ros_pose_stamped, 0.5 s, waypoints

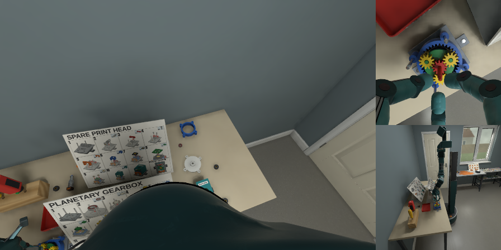R 187 518 129, 0 0 -100, -87 -50 0, 18, tips 0 -17 152, 15 9 152, -15 9 152. Base. Camera 100 -17 856, 55 -13 -82, -23 -97 0
pose: {position: {x: 0.1867, y: 0.5178, z: 0.1293}, orientation: {x: 0.866, y: -0.500, z: -0.001, w: 0.000}}
gripper: {position: 0.0177}
thumb: {thumb_x: 0.0000, thumb_y: -0.0167, thumb_z: 0.1522}
index: {index_x: 0.0150, index_y: 0.0087, index_z: 0.1521}
middle: {middle_x: -0.0150, middle_y: 0.0087, middle_z: 0.1521}
base: {forward: 0.0000, left: 0.0000, turn_left: 0.000}

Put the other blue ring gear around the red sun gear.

pose: {position: {x: 0.1928, y: 0.5180, z: 0.1379}, orientation: {x: 0.866, y: -0.500, z: 0.000, w: 0.002}}
gripper: {position: 0.0290}
thumb: {thumb_x: 0.0000, thumb_y: -0.0247, thumb_z: 0.1522}
index: {index_x: 0.0220, index_y: 0.0127, index_z: 0.1521}
middle: {middle_x: -0.0220, middle_y: 0.0127, middle_z: 0.1521}
